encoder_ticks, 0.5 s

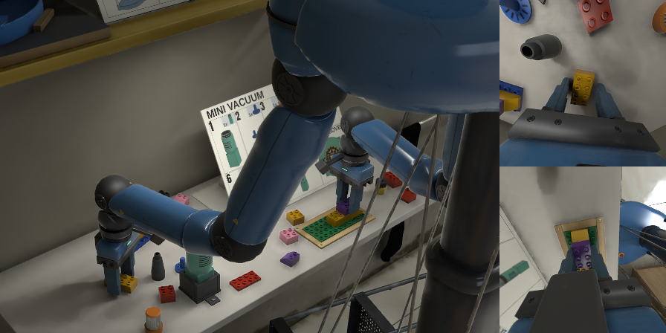R joints 9 -10 104 0 -95 81, 370 -261 43, 0 0 -100, -100 1 0, 30. L joints 11 14 73 0 -86 17, 507 297 18, 1 0 -100, -47 88 0, 49. Torso joints 717. Base. Camera -613 960 1132, 62 -57 -54, -66 -75 3
2150,1939,3233,2048,972,2975,30,2169,2203,2877,2048,1066,2246,49,717,0,0,2048

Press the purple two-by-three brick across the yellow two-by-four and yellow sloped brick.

2148,1934,3241,2047,971,2976,47,2170,2201,2882,2049,1064,2245,18,717,0,0,2048
